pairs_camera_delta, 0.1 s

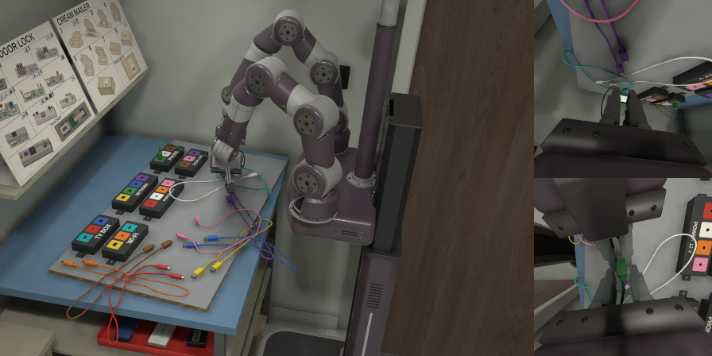R -124 -44 1884, -9 97 22, -100 -9 -3, 27. L -125 -13 1867, -4 30 95, -100 -6 -2, 15. Base. Camera 1074, 6 -86 -51

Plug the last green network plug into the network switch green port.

R: position x=+1 y=+0 z=+0 rotation rx=+0.0 ry=+0.0 rz=+0.1 grip=-27 | L: position x=+0 y=+0 z=+0 rotation rx=+0.0 ry=+0.0 rz=+0.1 grip=-10 | base forward=+0 left=+0 turn_left=+0.0
